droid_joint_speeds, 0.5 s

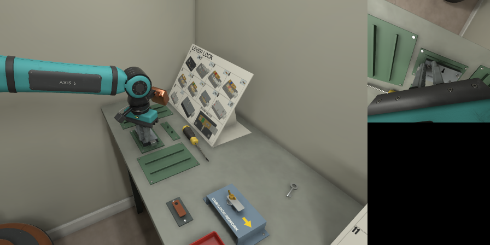R joints 31 11 95 0 74 -38, 658 -362 43, 0 0 -100, -13 99 0, 16. Camera 189 -865 574, 68 47 -57, 56 -83 -2

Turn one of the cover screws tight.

[0.00, 0.00, 0.00, 0.01, 0.01, -2.08, 0.86]
